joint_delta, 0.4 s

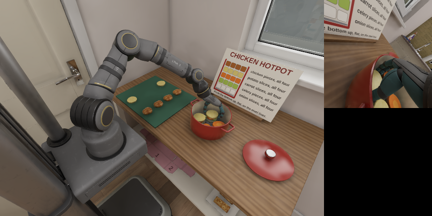R joints -29 57 -50 94 10 29 64, 539 -160 49, 0 0 -100, 31 -95 0, 61, tips 12 3 105, 18 76 106, 3 76 106. Torso joints 572. Base. Camera -33 -431 625, 49 56 -67, 72 -69 -4

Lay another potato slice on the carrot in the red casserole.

R497443497518450521510501t501500500i500501500m501500500 B500500500
